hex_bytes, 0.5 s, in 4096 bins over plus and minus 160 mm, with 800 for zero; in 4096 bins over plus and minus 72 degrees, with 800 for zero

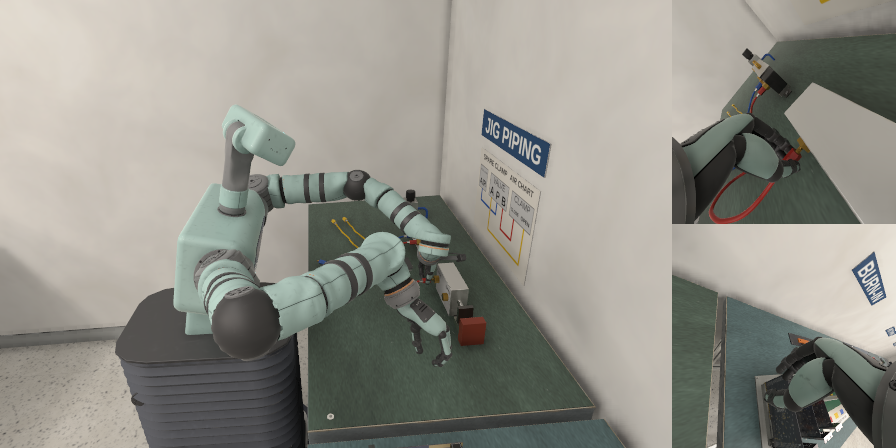R 142 567 593, 0 100 0, 75 0 -66, 25, tips 13 20 105, 17 58 105, 3 58 105. L 236 726 1069, 0 100 0, 7 0 -100, 9, tips 13 -28 105, 17 -50 107, 3 -49 105. Base. Camera 781, -2 44 90, 100 5 0

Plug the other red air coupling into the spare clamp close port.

804804803800800800B258008008008008008008008008007A47FC7FF800800800FFA800800800800800800800800800800800800
